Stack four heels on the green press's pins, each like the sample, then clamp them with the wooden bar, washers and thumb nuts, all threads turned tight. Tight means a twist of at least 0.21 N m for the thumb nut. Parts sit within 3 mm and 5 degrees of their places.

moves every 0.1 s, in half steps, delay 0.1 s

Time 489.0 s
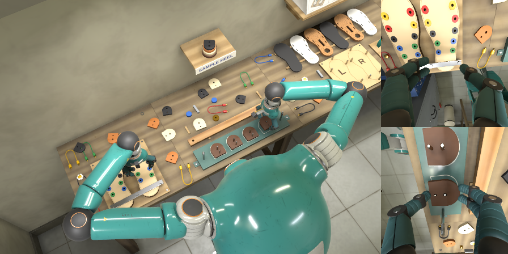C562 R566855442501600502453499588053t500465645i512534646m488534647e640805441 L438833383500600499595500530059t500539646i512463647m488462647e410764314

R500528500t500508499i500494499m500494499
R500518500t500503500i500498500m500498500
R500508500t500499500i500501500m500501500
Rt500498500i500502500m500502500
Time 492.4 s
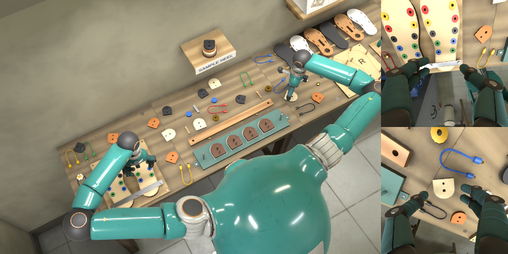C562 R597856480501600502542498590063t500459645i512539647m488539647e654791431 L438833382500600499595500530059t500539646i512463647m488462647e410764314

R500532500
R500528500
R500520500
R500512500t500504500i500496500m500496500
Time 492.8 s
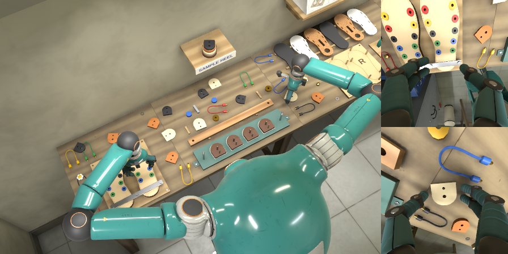C562 R597862480502600502542498591063t500459645i512539647m488539647e653795431 L438833383500600499595500530059t500539646i512463647m488462647e410764314

Rt500505500i500495500m500495500
R500502500t500505500i500495500m500495500
R500502500t500505500i500495500m500495500
Rt500505500i500495500m500495500
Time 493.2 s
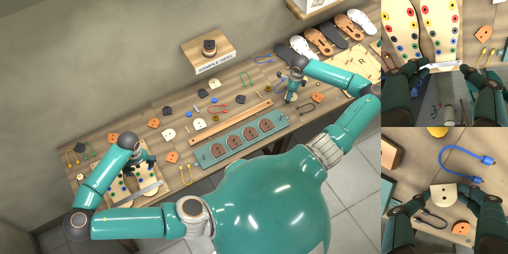C562 R597863480501600502542498591053t500464645i512534647m488534647e653795431 L438833382500600500595500530059t500539646i512463647m488462647e410764314

Rt500505500i500495500m500495500
Rt500501500i500495500m500499500
R500500500i500499500m500499500
R500494500t500505499i500497499m500496499
R500480500500498500500t500509498i500495498m500493498
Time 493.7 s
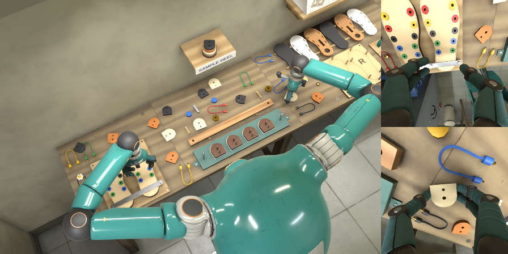C562 R597862480501600502542498591049t500465646i512531647m488532647e653795431 L438833383500600499595500530059t500539646i512463647m488462647e410764314

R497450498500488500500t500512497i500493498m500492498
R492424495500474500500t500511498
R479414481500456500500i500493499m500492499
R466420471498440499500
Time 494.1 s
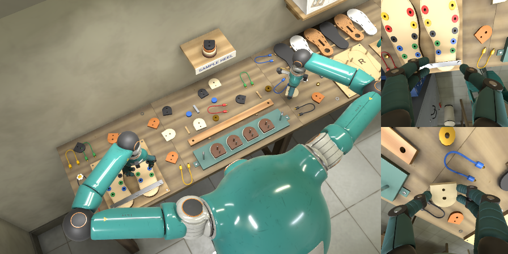C562 R595848478501600502524498597047t500467645i512530646m488531646e654788432 L438833383500600499595500530059t500539646i512463647m488462647e410764314

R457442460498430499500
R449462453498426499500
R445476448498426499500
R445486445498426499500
